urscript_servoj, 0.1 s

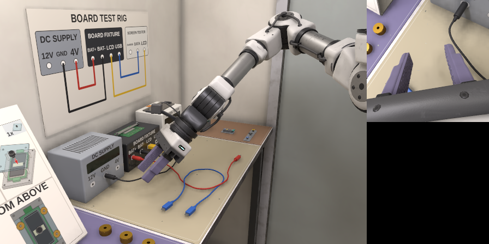R joints 40 107 -111 130 -135 31 64, 672 253 75, 40 58 -71, 82 -57 0, 47. Torso joints 643. Base. Camera 174 731 430, 59 -74 -32, -78 -62 0
servoj([0.6930, 1.8646, -1.9339, 2.2638, -2.3596, 0.5414, 1.1230])
rq_move(146)
set_torso([0.643])
set_base([0.000, 0.000, 0.0000])

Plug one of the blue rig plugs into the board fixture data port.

servoj([0.7171, 1.9309, -1.9824, 2.2624, -2.2341, 0.3475, 0.8971])
